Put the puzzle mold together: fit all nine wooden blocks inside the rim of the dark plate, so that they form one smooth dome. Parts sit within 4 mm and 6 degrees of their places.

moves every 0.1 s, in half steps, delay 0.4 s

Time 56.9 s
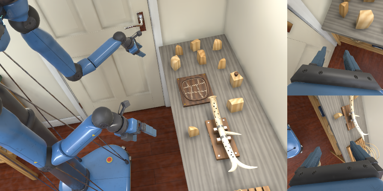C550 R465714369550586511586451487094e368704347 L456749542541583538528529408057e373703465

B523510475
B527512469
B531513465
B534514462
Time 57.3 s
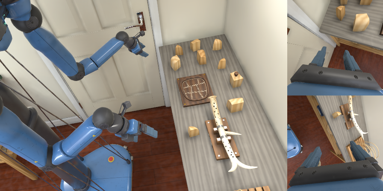C550 R467714367551586510586451484094e369704348 L463749540543582537525528408057e377703466

B537515459
B538516457
B538515457
B537515458
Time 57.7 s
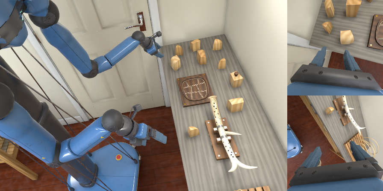C550 R477714360551586504583451475094e378704352 L493749532546583532515528405057e400703468

B536515460
B533514462
B530512465
B526511470
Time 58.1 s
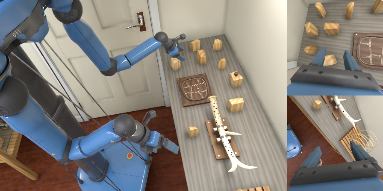C550 R488714349551586497579451464094e388704354 L527749518550583526502528404057e426703466

B521510476
B516507481
B511505487
hold
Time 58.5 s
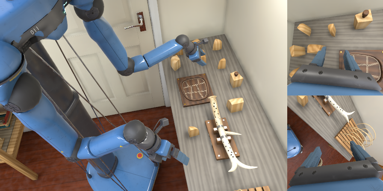C550 R495715340551586492576451456094e395704355 L550749504552583521492529404057e442703463

hold
hold
hold
hold
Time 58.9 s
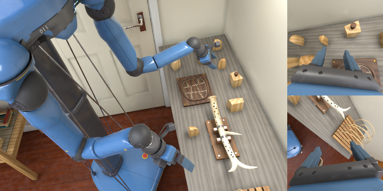C550 R498715335550586490573451452094e400704355 L561749497553583518488529405057e453703461

hold
L504504511496498499500
L505506527491496498500
L507510549485494496500
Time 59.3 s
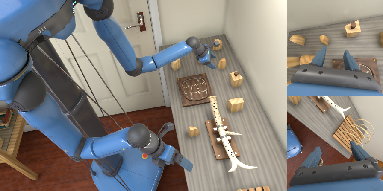C550 R497714336551586490573451452094e400704356 L560749497553583518488529405057e453703461

L511514570481494495500
L514520580478492495500
L516522574480492497500
L516522548487496497500
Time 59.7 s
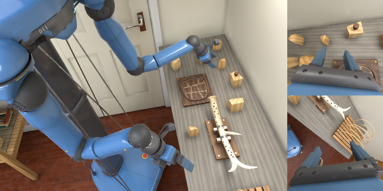C550 R498715335550586490573451452094e400704356 L561750501554583515490524403057e455702462

L514518521494498498500
L506510505
hold
hold
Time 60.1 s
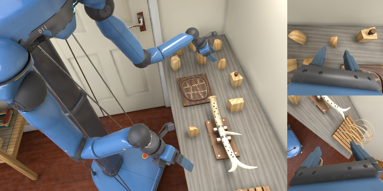C550 R497714336550586490573451452094e400704356 L564755517556583505496509401057e463699471

hold
L514510501500500500493
L529524502
L539542503
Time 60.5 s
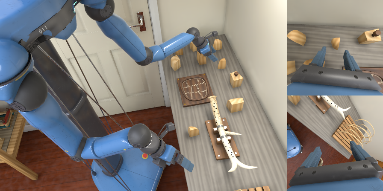C550 R497714335550586490573451452094e400704356 L566757518557582504496508400057e466698473

L543556503
L542558502
L536552503
L524538501
